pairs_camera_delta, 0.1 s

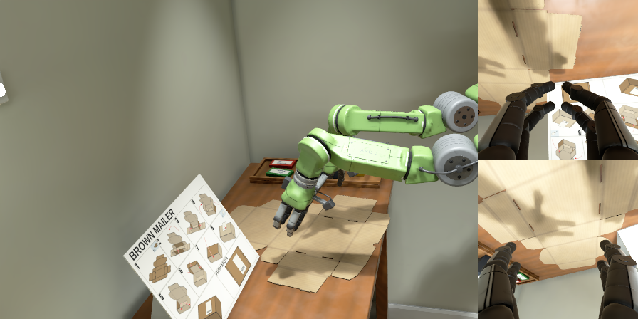R 239 85 1579, -18 75 63, -71 35 -61, 126, tips 18 -74 147, 18 74 147, -18 74 147, -18 -74 147. L 124 174 1404, -24 80 55, -50 39 -78, 10, tips 18 13 147, 18 -13 147, -18 -13 146, -18 13 146. Base. Camera 1638, -12 -92 -38

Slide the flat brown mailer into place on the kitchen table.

R: position x=+2 y=+18 z=+8 thumb thumb_x=+0 thumb_y=+0 thumb_z=+0 index index_x=+0 index_y=+0 index_z=+0 middle middle_x=+0 middle_y=+0 middle_z=+0 ring ring_x=+0 ring_y=+0 ring_z=+0 | L: position x=+2 y=+18 z=+7 grip=+1 thumb thumb_x=+0 thumb_y=+1 thumb_z=+0 index index_x=+0 index_y=+0 index_z=+0 middle middle_x=+0 middle_y=+0 middle_z=+0 | base forward=+0 left=+0 turn_left=+0.0
